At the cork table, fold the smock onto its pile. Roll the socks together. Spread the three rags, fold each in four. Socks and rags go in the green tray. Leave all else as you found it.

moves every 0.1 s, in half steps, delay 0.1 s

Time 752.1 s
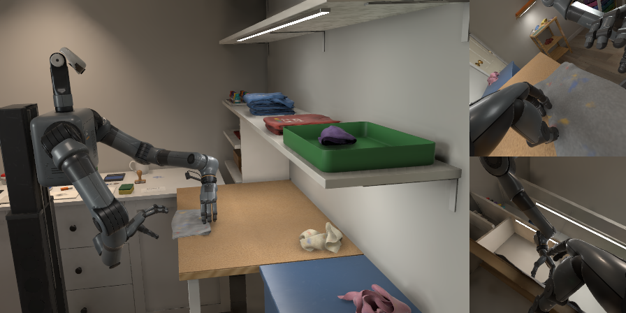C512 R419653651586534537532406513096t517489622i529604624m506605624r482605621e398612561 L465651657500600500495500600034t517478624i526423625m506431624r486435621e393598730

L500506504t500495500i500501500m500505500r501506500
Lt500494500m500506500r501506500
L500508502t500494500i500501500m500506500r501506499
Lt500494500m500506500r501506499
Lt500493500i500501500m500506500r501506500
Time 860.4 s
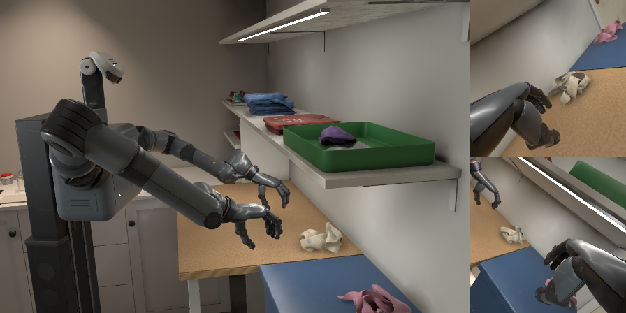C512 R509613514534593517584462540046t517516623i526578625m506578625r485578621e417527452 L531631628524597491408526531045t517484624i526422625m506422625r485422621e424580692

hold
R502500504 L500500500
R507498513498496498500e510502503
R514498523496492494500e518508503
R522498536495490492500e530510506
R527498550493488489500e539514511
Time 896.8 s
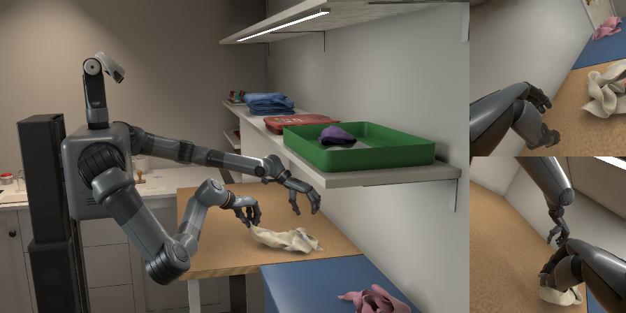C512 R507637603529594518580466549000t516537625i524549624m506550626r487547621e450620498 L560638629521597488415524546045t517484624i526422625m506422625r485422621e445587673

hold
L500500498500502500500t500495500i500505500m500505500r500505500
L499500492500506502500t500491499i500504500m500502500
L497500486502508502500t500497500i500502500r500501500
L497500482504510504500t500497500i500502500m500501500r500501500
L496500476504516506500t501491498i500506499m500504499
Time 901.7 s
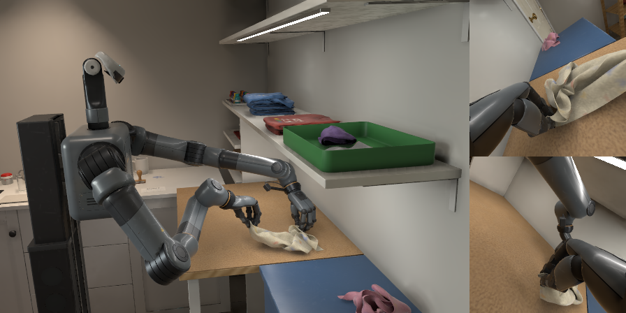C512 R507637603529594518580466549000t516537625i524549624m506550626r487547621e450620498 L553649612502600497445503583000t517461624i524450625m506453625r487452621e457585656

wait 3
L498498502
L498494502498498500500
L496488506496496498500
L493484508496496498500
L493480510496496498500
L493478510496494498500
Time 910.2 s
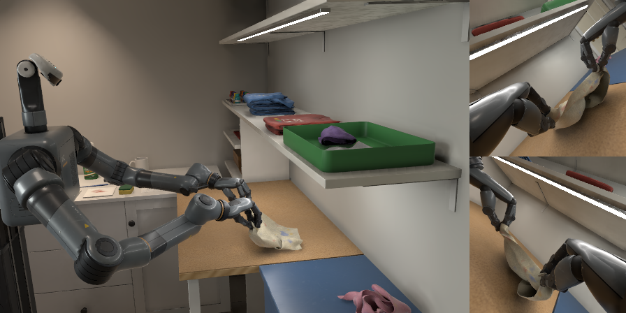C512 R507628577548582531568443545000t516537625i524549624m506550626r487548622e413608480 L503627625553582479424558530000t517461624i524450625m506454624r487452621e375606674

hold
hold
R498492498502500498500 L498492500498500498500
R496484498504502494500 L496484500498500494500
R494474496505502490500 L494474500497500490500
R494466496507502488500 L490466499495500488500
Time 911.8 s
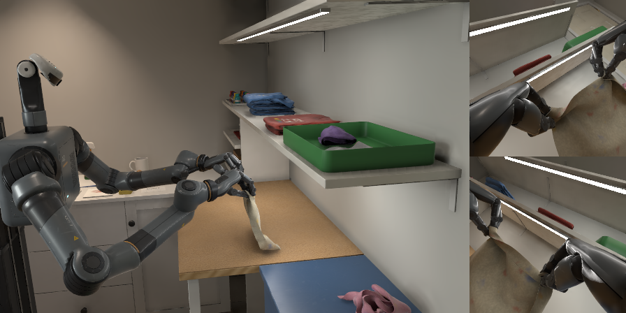C512 R503599575568561541552421532000t515537625i524549624m506550626r487548621e405615480 L498598624574561473443579521000t517461624i524450625m506454624r487452621e367613671

R492448497507500490500 L490446499495498488500
R492448497507500490500 L490448499497498490500
R492454499505500492500 L492454499497498492500
R494462500502500494500 L496460500498498494500
R496470500502500496500e510488495 L496470500498498496500
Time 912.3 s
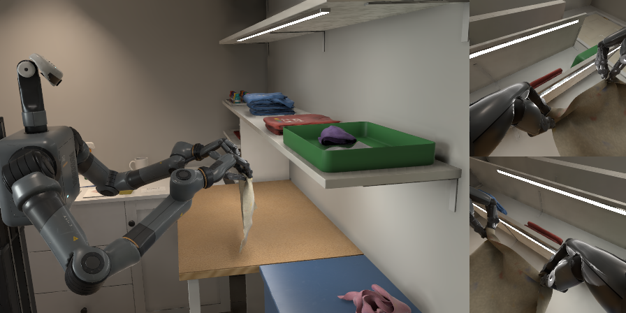C512 R501584574573552545544415527000t515537625i524549624m506550626r487548621e406615481 L495583624581552472451585517000t517461624i524450625m506454624r487452621e368615669

R498478500 L496480500498498496500
L498490500
hold
hold
hold
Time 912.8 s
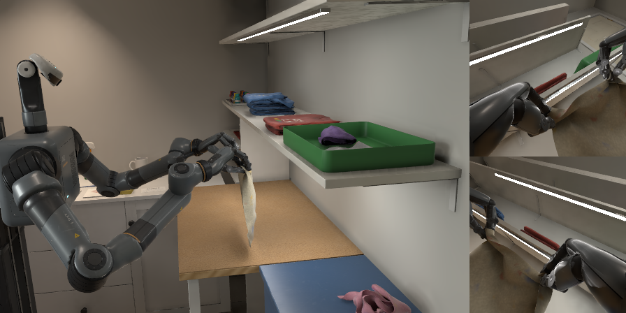C512 R501580574574550545543414526000t515537625i524549624m506550626r487547621e407613480 L495578624582550473453587516000t517461624i524450625m506454624r487452621e368615668

hold
hold
hold
hold
hold
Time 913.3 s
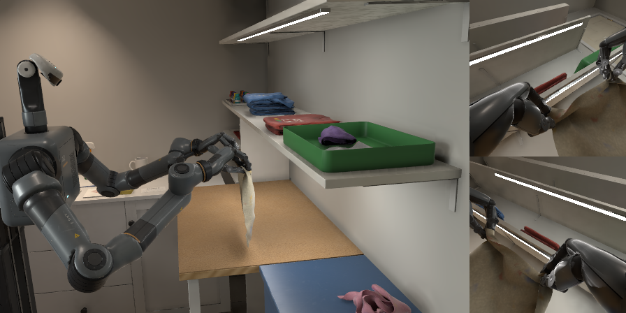C512 R501580574574550545543414526000t515537625i524549624m506550626r487547621e407613480 L495579624582550473453587516000t517461624i524450625m506454624r487452621e368615668

hold
hold
hold
hold
hold
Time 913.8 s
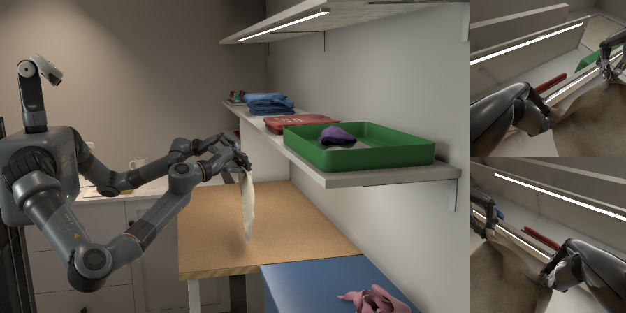C512 R501580574574550545543414526000t515537625i524549624m506550626r487547621e407613480 L495579624582550473453587516000t517461624i524450625m506454624r487452621e368615668

hold
hold
hold
hold
hold
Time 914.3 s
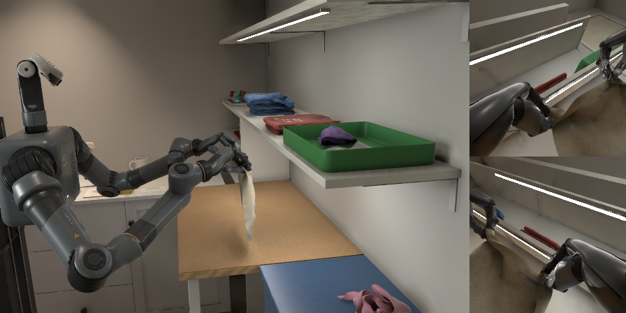C512 R501580574574550545543414526000t515537625i524549624m506550626r487547621e407613480 L495579624582550473453587516000t517461624i524450625m506454624r487452621e368615668

hold
hold
hold
hold
hold
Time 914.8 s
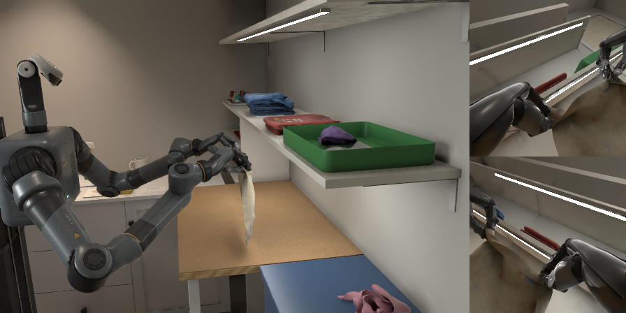C512 R501580574574550545543414526000t515537625i524549624m506550626r487547621e407613480 L495579624582550473453587516000t517461624i524450625m506454624r487452621e368615668

hold
hold
hold
hold
hold
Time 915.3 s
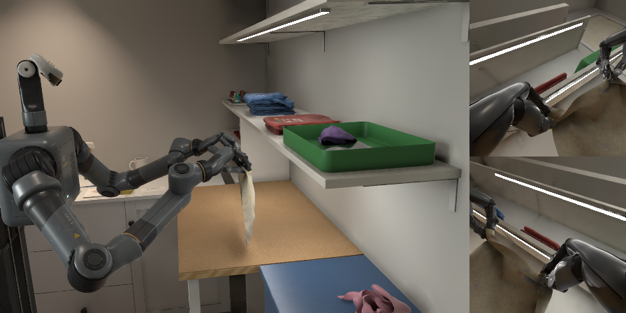C512 R501580574574550545543414526000t515537625i524549624m506550626r487547621e407613480 L495579624582550473453587516000t517461624i524450625m506454624r487452621e368615668

hold
hold
R500498498500496500500 L500500500502498502500
R500500498498494502500 L502500500502498506500
R502502498496490506500 L502500498501496510500
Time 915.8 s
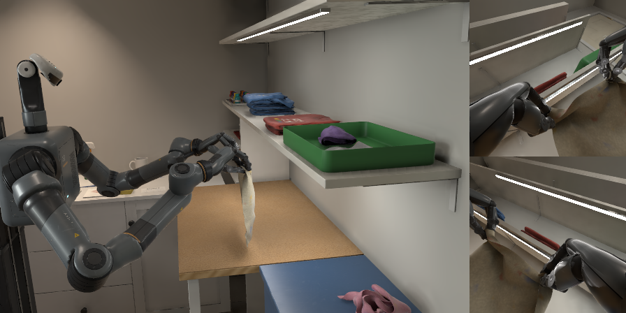C512 R501580574573551547543414527000t515537625i524549624m506550626r487547621e407613480 L495579624582551474452586516000t517461624i524450625m506454624r487452621e369615668

R502502500495484508500 L502500498503492512500
R502502498493480508500 L502502500505490514500
R504502496491478509500 L502502500505490516500
R504502498491478511500 L502500498505490518500
R504502498491478509500 L504502500505488518500
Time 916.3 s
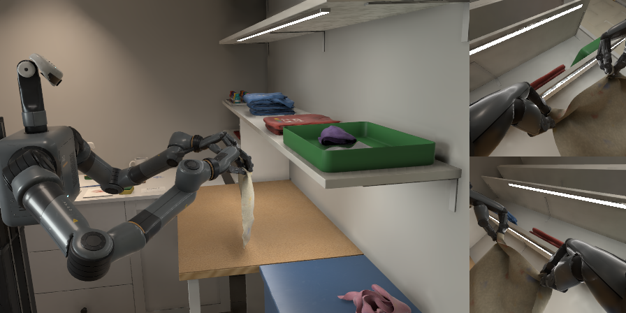C512 R501581574562558553543418538000t515537625i524549624m506550626r487547621e412600470 L495579624577561480441579515000t517461624i524450625m506454624r487452621e372613669

R504502498491476509500 L504502500505488518500
R504502498489476509500 L504500498505490520500
R504502498487476509500 L502500498503490520500
R504502498487476509500 L502502500503490520500
R504502498487478507500 L504502500503490520500
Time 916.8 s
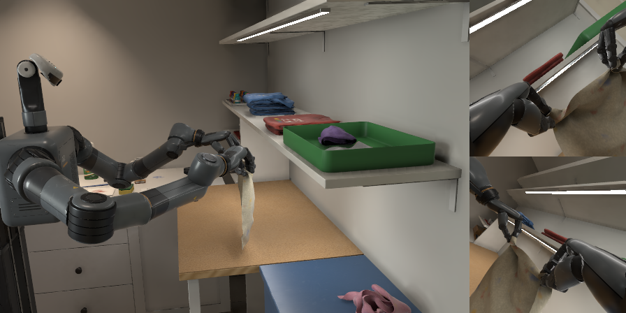C512 R502582574542569559539428557000t515537625i524549624m506550626r487547621e418576463 L496581624565576491425565510000t517461624i524450625m506454624r487452621e379608670

R504502498487478507500 L504500500503490520500
R506502498487478507500 L504500500501490520500
R506500496485478507500 L506502500501490520500
R504502498486478505500 L506502500501490520500e530472496
R504502500486478505500 L504502500501490520500
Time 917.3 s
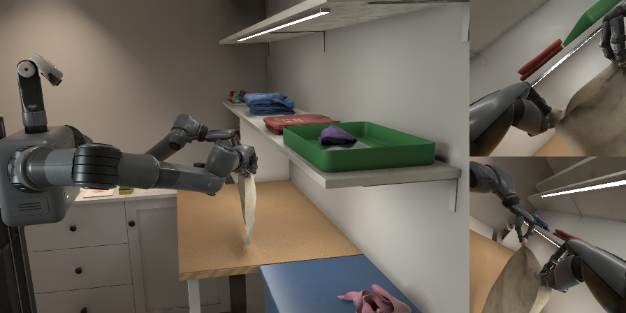C512 R503583574525578558530437572000t515537625i524549624m506550626r487547621e422550467 L497582624549587498413549503000t517460624i524450625m506454624r487452621e387602669

R504504500486478505500 L504500500501490520500
R504502500484478505500 L504502498501490520500
R504502500484478503500 L504502498501490520500
R504500500484476503500 L504502500501490520500
R504502500484478503500 L504500502499490520500
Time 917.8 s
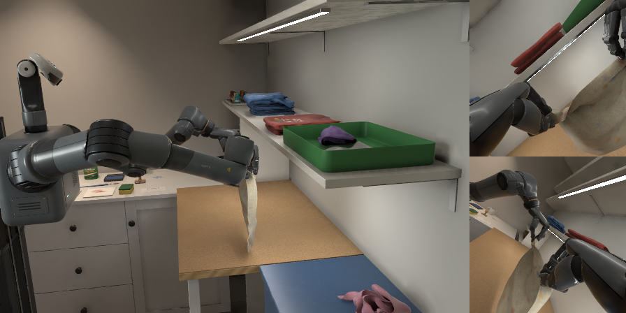C512 R503584574510586550515449585000t515537625i524549624m506550626r487547621e427539478 L498583625532595502405532495000t517460624i524449625m506454624r487452621e396596666

R504500500484478501500 L504500500499490520500
R504502500488480501500 L504502500499492518500
R504502500490484501500 L504502500499494514500
R502502502492490501500 L502500500499496510500
R500498502494492500500 L500500500499496508500
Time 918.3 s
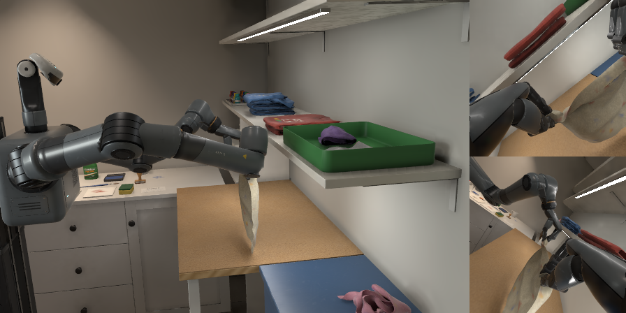C512 R504585574500592540500460592000t515537625i524549624m506550626r487547621e432538489 L498584625516599503402516487000t517460624i524449625m506454624r487452621e402590662

R498498500496496500500
hold
hold
hold
hold
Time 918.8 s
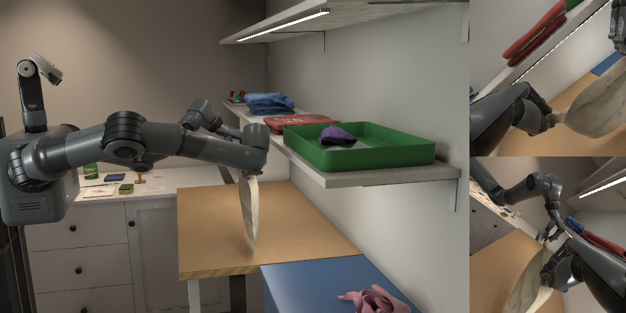C512 R504585574499593538498462593000t515537625i524549624m506550626r487547621e433538491 L498584625513599503402514486000t517460624i524449625m506454624r487452621e404589661

hold
hold
hold
L500500500498500500500
L500500500496498500500
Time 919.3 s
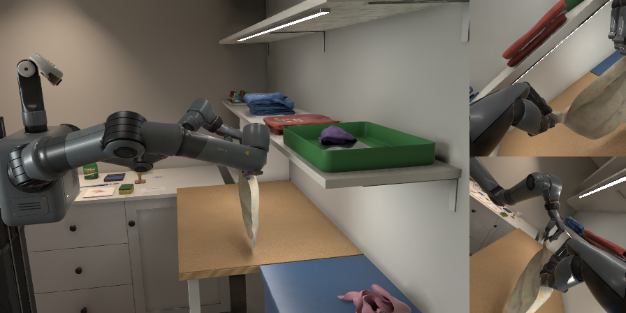C512 R504584574499593538498462593000t515537625i524549624m506550626r487547621e433538491 L498584625513599503402514486000t517460624i524449625m506454624r487452621e403589661

L500500502494496500500
L500500504490494497500
L498500504486490497500
L498500504482488497500
L500500504480486497500
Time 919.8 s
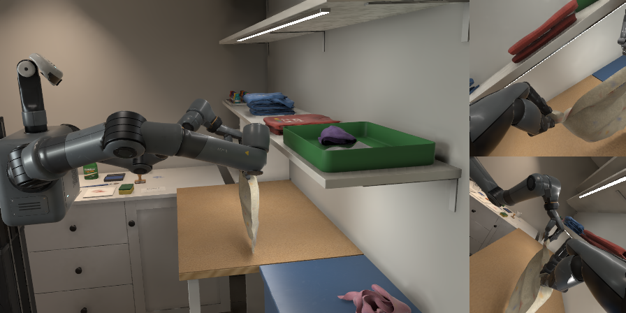C512 R504584574499593538498462593000t515537625i524549624m506550626r487547621e433538491 L498584625515599494403514478000t517460624i524449625m506454624r487452621e403591661

L500500504478486497500
L498502506478486497500
L498502506478486497500
L498502506478486497500
L498502504480486497500
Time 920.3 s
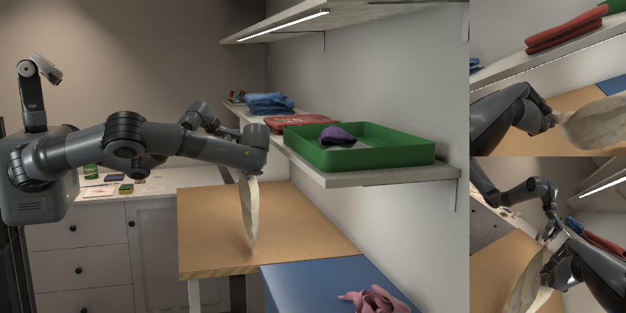C512 R504584574499593538498462593000t515537625i524549624m506550626r487547621e433538491 L498584626520595476408510463000t517460624i524449625m506454624r487452621e400596660

L500502504480486497500
L500502504482488497500
L498500504484490499500
L498500502488492499500
L500500502492494497500e496504504
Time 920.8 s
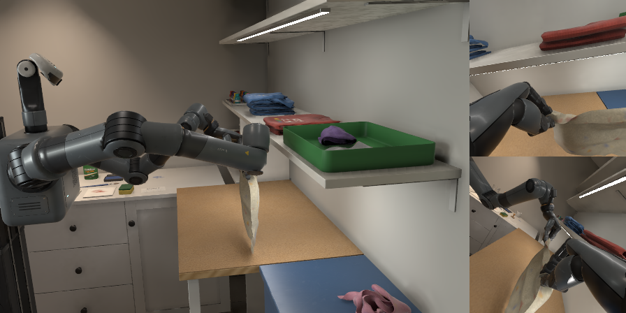C512 R504584574499593538498462593000t515537625i524549624m506550626r487547621e433538491 L498584627526589462412505452000t517459624i524450625m506454624r487452621e398601659

hold
hold
hold
L498500500
L498500504
L497500508
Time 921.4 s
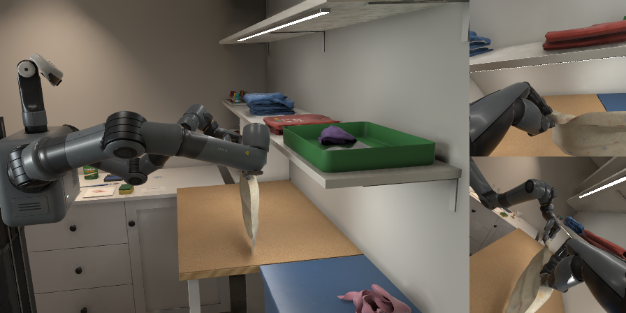C512 R504584574499593538498462593000t515537625i524549624m506550626r487547621e433538491 L498584627527588461413505450000t517459624i524450625m506454624r487452621e397601659

L499500508
R500500500 L499500508
L499500510
L497500510
L497500508
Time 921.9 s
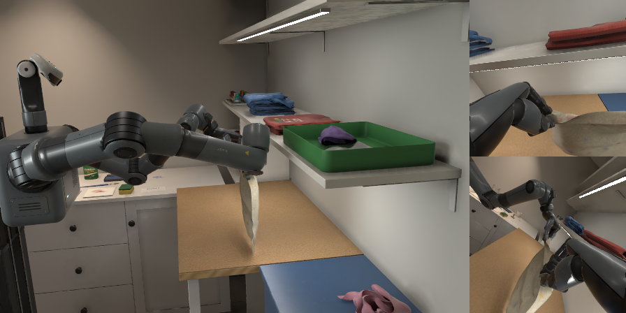C512 R504585574499593538498462593000t515537625i524549624m506550626r487547621e433538491 L498584629527588461413505450000t517459624i524450625m506454624r487452621e397602660

L497498508
L500500498
L500500496
hold
hold
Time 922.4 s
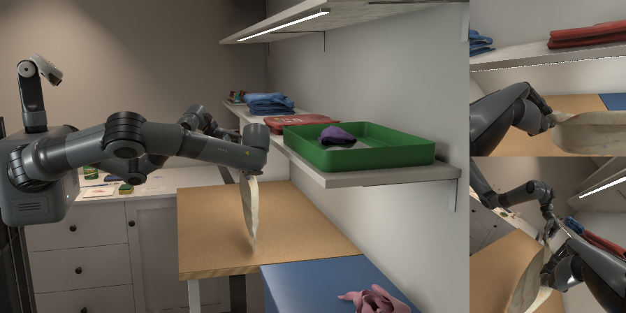C512 R504585574499593538498462593000t515537625i524549624m506551626r487547621e433538491 L498584630527588461413505450000t517460624i524450625m506454624r487452621e396602660

hold
hold
hold
hold
hold
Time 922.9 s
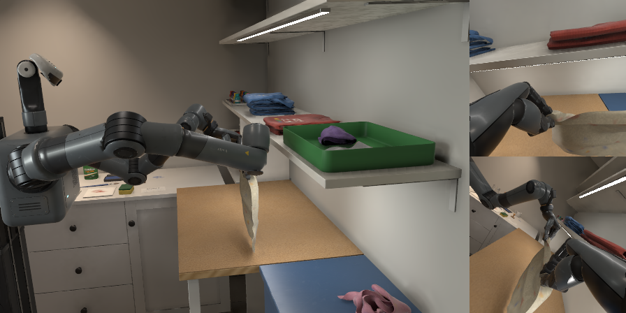C512 R504585574499593538498462593000t515537625i524549624m506551626r487547621e433538491 L498584630527588461413505450000t517460624i524450625m506454624r487452621e396602660

hold
hold
hold
hold
R498506502498500500500 L498504502
R498514506496500500500 L498512504
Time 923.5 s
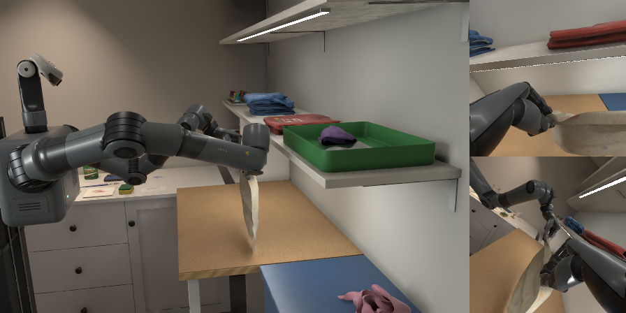C512 R504585574499593538498462593000t515537625i524549624m506551626r487547621e433538491 L498584630527588461413505450000t517460624i524450625m506454624r487452621e396602660

R497520508494500500500 L496520506
R497528510492500499500 L491526507500500502500
R491536509492500499500 L487534509
R487540509490500499500 L485538509
R481540507490500499500 L481542507
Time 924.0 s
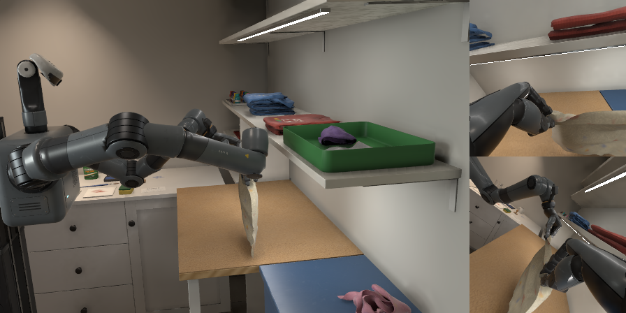C512 R503591576499595533498467595000t515537625i524549624m506551626r487547621e434539493 L496591631526588461413504450000t517460624i524450625m506454624r487452621e393605661

R478540506492500499500 L478542506
R476540504492500499500 L476540504
R476540504492500499500 L476540504
R476538502492500499500 L476540502
R474538502492500499500 L474538502
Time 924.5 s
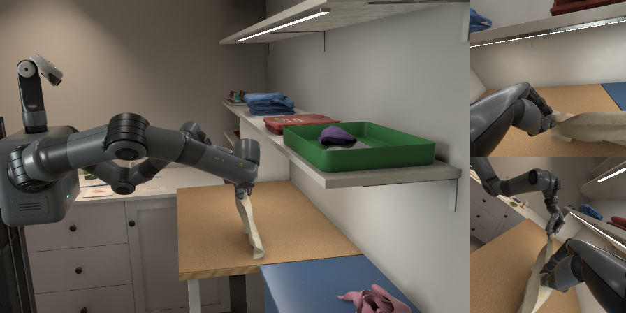C512 R497603577500597525497475597000t515537625i524549624m506551626r487547621e434539492 L490602633527588461413504450000t517460624i524450625m506454624r487452621e383612662

R472538502492500499500 L470538502
R470536502490500499500 L470538502
R470534502490500499500 L470536502
R470534500492500499500 L468534502
R468536498492500501500 L468536500
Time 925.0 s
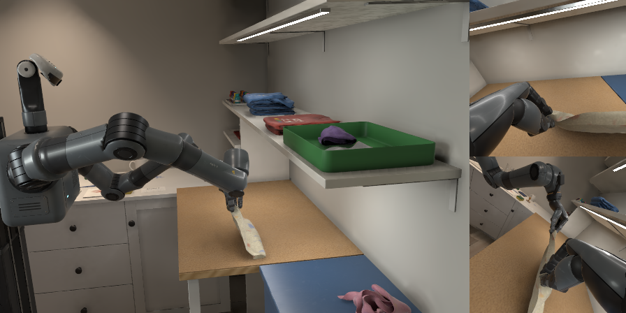C512 R490613578500599517497483599000t515538625i524549624m506551627r487547621e433539491 L483612633527588461413504450000t517460624i524450625m506454624r487452621e373618663

R468534498490502501500 L468534498
R468532500490500499500 L466532498
R466532498490500499500 L466534500
R466532498490500499500 L466532500e456508505
R466530498490500499500 L464530498
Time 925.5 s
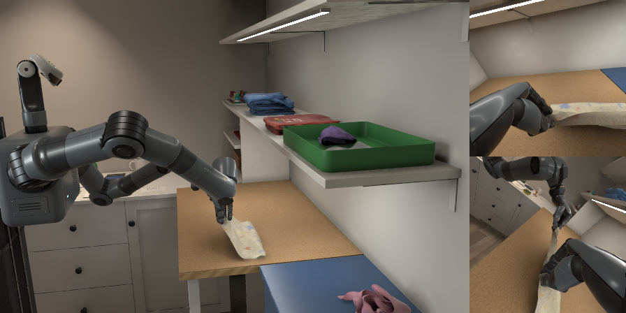C512 R481623577500600508497492600000t515538625i524549624m506551627r487548621e433537491 L474622633527588461413504450000t517460624i524450625m506454624r487452621e361623662

R464530498490500499500e499484512 L464530498
R464530500490500499500 L464530500
R462530499490500499500 L462530499
R462528497492500499500 L462528499
R462528497492500499500 L462528499
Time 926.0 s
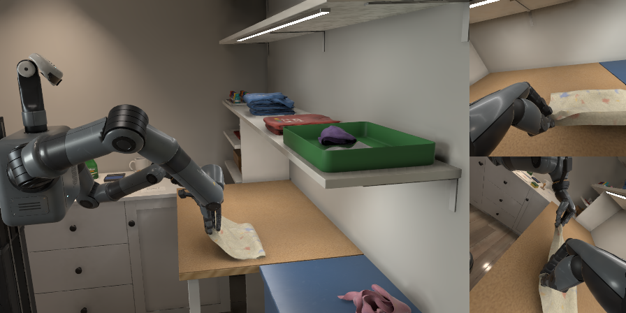C512 R471631577500600499497501600000t515538625i524549624m506551627r487548621e433534494 L464630632527588461413504450000t517460624i524450625m506454624r487452621e348624662

R462528495492502499500 L460526499
R462526497492500499500 L460526499
R460526497492500501500 L460526499
R460524497492500501500 L460526499
R460524497492500499500 L460524499
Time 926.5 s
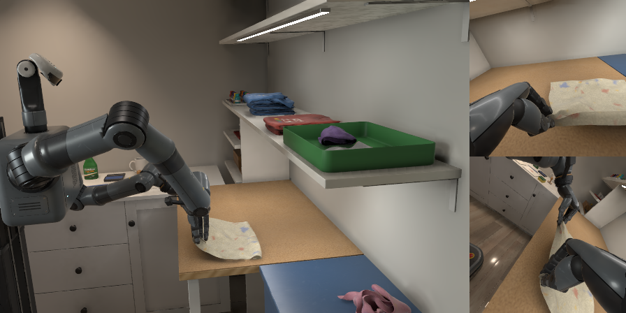C512 R460639576500600492497508600000t514538625i524549624m506551627r487548622e433533497 L453638631527588460413504450000t517460624i524450625m506454624r487452621e335625660

R464520498494500500500 L464520500
R472516496494502500500 L470514500
R478512497 L476512500502500500500
R484508499498500500500 L484508501
R494504498498500500500 L492504501
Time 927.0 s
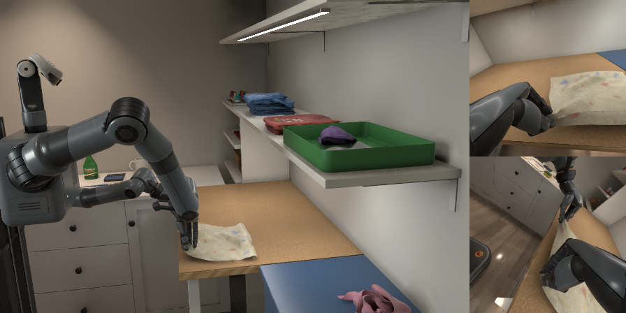C512 R451644576501599487498513599000t514538625i524549624m506551627r487548622e433531500 L444643631527588461413504450000t517460624i524450625m506454624r487452621e324624657

hold
hold
hold
R500500498
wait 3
R498502498 L500500502
R496506498498500500500 L496502502
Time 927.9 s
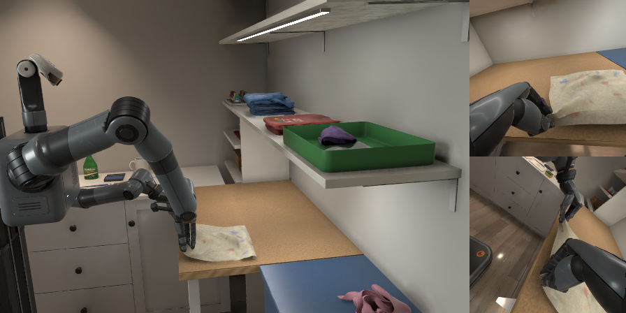C512 R450644576501599486497514599000t514538625i524549624m506551627r487548622e433531501 L443644631527588461413504450000t517460624i524450625m506454624r487452621e322623657

R492508497 L492504501
R488508499496502500500 L490506501
R484512499496502502500 L486508501
R482514499496500502500 L482510501
R480514497494500500500 L482510501
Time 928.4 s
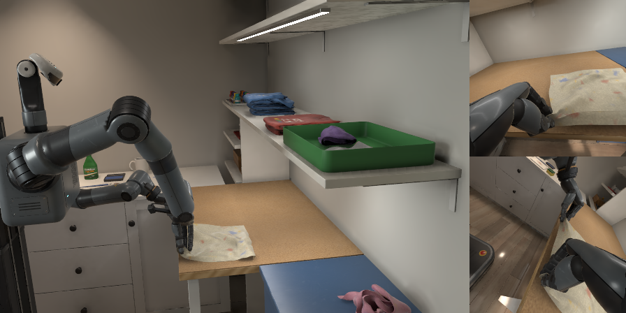C512 R447647576500599484498516599000t514538625i524549624m506551627r487548622e433531503 L441645630527588461413504450000t517460624i524450625m506454624r487452621e319623656

R482512497 L484508501
R482512499496502500500 L486506501
R486510499494502500500 L488506499
R490506499496500500500 L490504499
R492504499 L492502501e492494505
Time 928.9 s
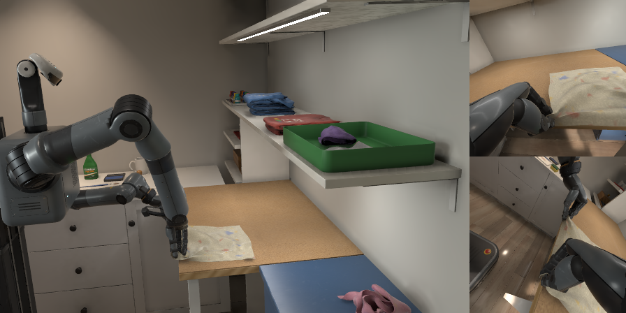C512 R443650575500598481498519598000t514538625i524549624m506551627r487548622e434530507 L437647630527588461413504450000t517460624i524450625m506454624r487452621e314621654

hold
R498502498
hold
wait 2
Rt506531486i499486493m500490493r500502500 Lt504475488i499516492m500505496r500498500
Rt504513494i500500499m500501496r499511501 Lt502491495i500500499m500493499r499490501
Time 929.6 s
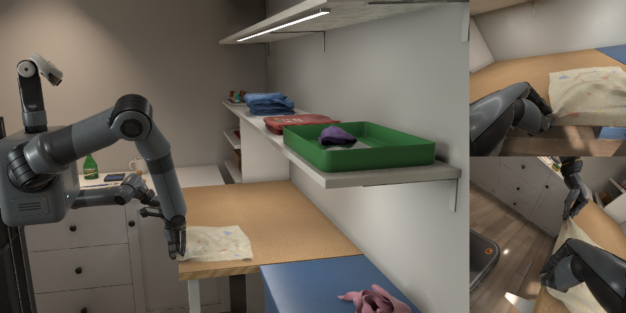C512 R441650575501598480498520598000t514538625i524549624m506551627r487548622e434530508 L435648630527588461413504450000t517460624i524450625m506454624r487452621e313621655

Rt503493498i501514500m500507496r499514500 Lt500509500i501488500m500479503r499484501
Rt502486500i501516501m500512499r499514500 Lt500516501i501484500m500484501r498481501
Rt502483500i502517500m500515499r499510499 Lt500519501i501485499m500486499r499489499
Rt500490501i501510500m500511501r499508499 Lt500511500m500493498r499494499
Rt500497500i500503499m500504500 Lt500503500i500497500m500496500
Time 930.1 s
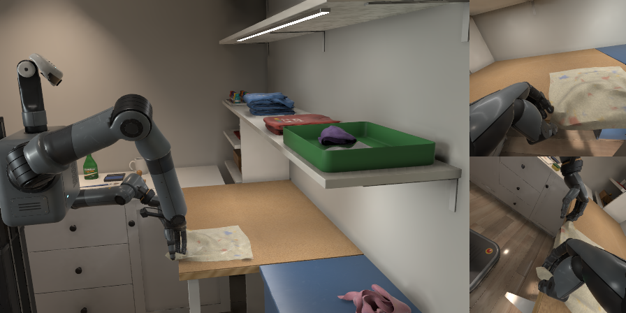C512 R441651575501598480498520598020t517528623i525565625m506564624r486564621e434530508 L435648630527588461413504450020t517472624i525434625m506436625r486433622e313621655

hold
Ri500499500 Li500501500
Lt500499500i500501500
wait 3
Le499496508
Le505478538
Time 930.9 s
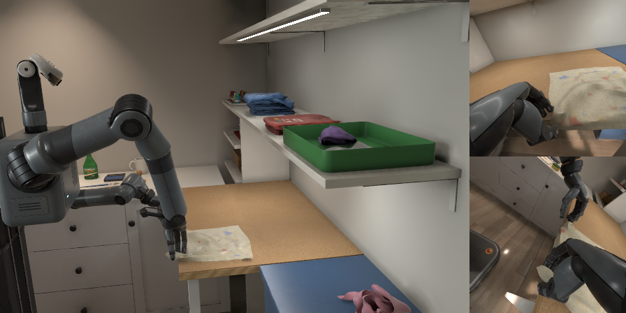C512 R441651575501598480498520598027t517525623i525568625m506568624r485569621e434530508 L435648630527588461413504450026t517475624i525432625m506432625r485432621e313621655

Le511458569
L500500502500500498500e519446577
Le523442574
L502498500e529440568
Le532436562
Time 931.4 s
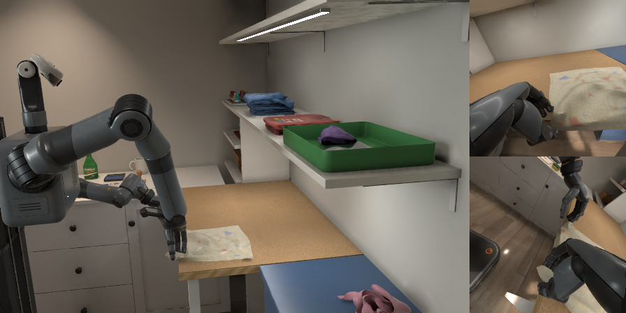C512 R441651575501598479498521598027t517525623i525568625m506568624r485569621e433530508 L435648630527588461413505450026t517475624i525432625m506432625r485432621e317610671

Le534436556
Le537436551
Le539436545
L500498500e539436539
Le540438533
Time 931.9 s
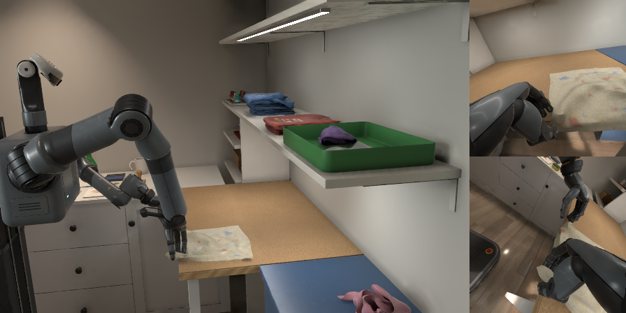C512 R441651575501598479498521598027t517525623i525568625m506568624r485569621e434530508 L436648630527588461414505450026t517475624i525432625m506432625r485432621e327592686

Le538442527
Le539446521
Le539448517
Le537452513
Le536458508
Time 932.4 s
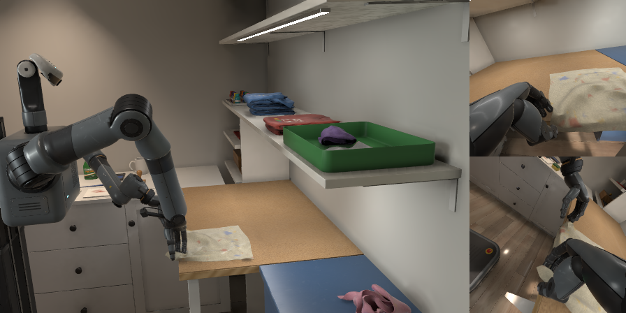C512 R441650575501598479498521598027t517525623i525568625m506568624r485569621e434530508 L436648630527588461414505450026t517475624i525432625m506432625r485432621e338577693

L500498500500502500500e530462506
Le528464504
Le526472502
Le524474502
Le524474502
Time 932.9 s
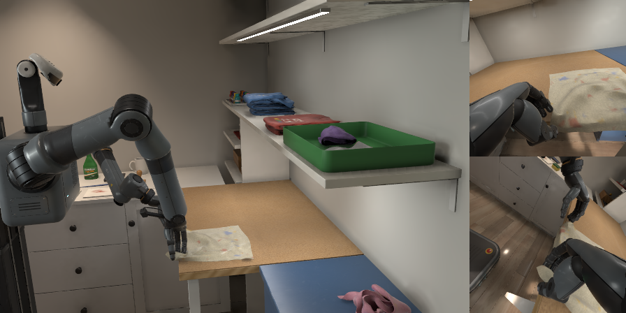C512 R441651575501598480498520598027t517525623i525568625m506568624r485569621e434530508 L435648630527588461413505450026t517475624i525432625m506432625r485432621e346567694

L500500498e524474502
Le522478497
Le520478499
Le520480497
Le520480497
